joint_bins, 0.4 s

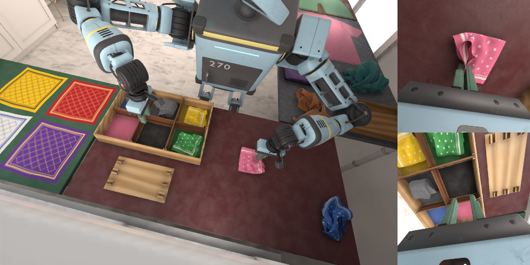R joints 144 60 -122 121 101 -78 -33, 418 -289 203, 1 1 -100, 100 -1 1, 29. L joints 76 55 -73 122 68 -85 -115, 389 228 39, 0 -9 -100, 3 -100 9, 4. Torso joints 443. Base. Camera 785 -43 793, -51 -4 -86, -22 97 9

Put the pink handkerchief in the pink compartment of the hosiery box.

128 129 128 128 128 128 127 66 129 127 129 129 129 126 129 9 128 128 128 128
